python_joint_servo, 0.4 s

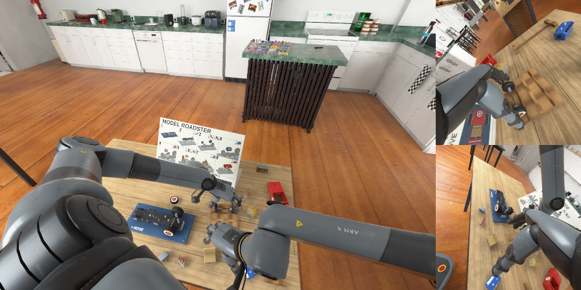R joints 79 25 -93 109 -127 39 -145, 282 167 176, -1 1 -100, 18 98 1, 96, tips 17 -13 122, 29 106 123, 6 107 125, -18 107 121. L joints 23 74 -61 103 89 -24 -37, 471 296 44, 1 1 -100, -57 82 0, 96, tips 17 10 123, 29 -103 125, 6 -104 125, -13 -40 67. Torso joints 795. Base. Head 38 41. Camera 117 52 759, 59 47 -65, 62 -79 0
right.servo_j([1.374, 0.432, -1.626, 1.898, -2.213, 0.679, -2.528])
right.gripper.move(0.096)
right.move_thumb(0.017, -0.013, 0.122)
right.move_index(0.029, 0.106, 0.123)
right.move_middle(0.006, 0.107, 0.125)
right.move_ring(-0.018, 0.107, 0.121)
left.servo_j([0.396, 1.290, -1.059, 1.794, 1.559, -0.416, -0.651])
left.gripper.move(0.096)
left.move_thumb(0.017, 0.010, 0.123)
left.move_index(0.029, -0.103, 0.125)
left.move_middle(0.006, -0.104, 0.125)
left.move_ring(-0.013, -0.040, 0.067)
torso.move(0.795)
base.move(0.000, 0.000, 0.000)
head.move(0.666, 0.714)

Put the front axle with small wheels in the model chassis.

right.move_index(0.029, 0.106, 0.124)
left.servo_j([0.395, 1.284, -1.061, 1.789, 1.553, -0.413, -0.651])
left.gripper.move(0.091)
left.move_thumb(0.017, 0.007, 0.124)
left.move_index(0.029, -0.100, 0.124)
left.move_middle(0.006, -0.100, 0.125)
